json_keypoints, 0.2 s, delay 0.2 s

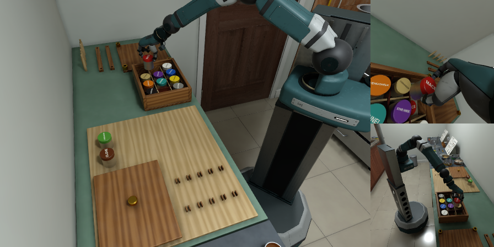R 118 -748 163, -13 -17 -98, 25 -96 13, 31, tips 15 15 124, 15 77 125, 6 45 67. Base. Camera 921 7 767, -60 -40 -70, -56 83 1
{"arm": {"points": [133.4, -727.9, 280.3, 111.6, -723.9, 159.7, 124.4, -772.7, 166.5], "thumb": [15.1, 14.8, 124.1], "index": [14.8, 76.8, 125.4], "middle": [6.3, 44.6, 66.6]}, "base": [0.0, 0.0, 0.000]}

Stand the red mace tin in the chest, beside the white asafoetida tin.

{"arm": {"points": [76.4, -740.4, 268.5, 56.3, -742.2, 148.8, 62.8, -777.1, 153.6], "thumb": [15.1, 19.9, 123.6], "index": [14.9, 71.4, 124.3], "middle": [6.3, 44.6, 66.5]}}
